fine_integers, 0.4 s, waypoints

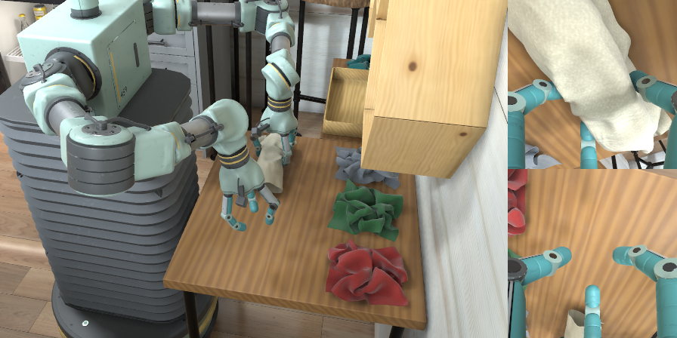R 462 -240 110, 25 0 -97, -93 26 -25, 50, tips 0 -33 146, 29 16 146, -28 17 147. L 460 80 45, 0 0 -100, -100 0 0, 64, tips 0 49 147, 28 -22 145, -28 -23 145. Base. Camera 618 -999 846, -16 77 -62, 98 20 0
46233,-23967,11017,-17851,23220,-2312,5005,0,-3341,14637,2859,1621,14639,-2832,1657,14663,46000,7997,4543,22259,-22157,50,6430,0,4907,14659,2777,-2240,14527,-2767,-2255,14538,0,0,0

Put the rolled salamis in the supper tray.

46233,-23975,11017,-17848,23221,-2311,5016,0,-3422,14641,2848,1601,14641,-2837,1575,14646,46266,9074,7161,23067,-21257,112,4964,0,3224,14438,2146,-1288,14339,-2079,-1187,14266,3,-1,3
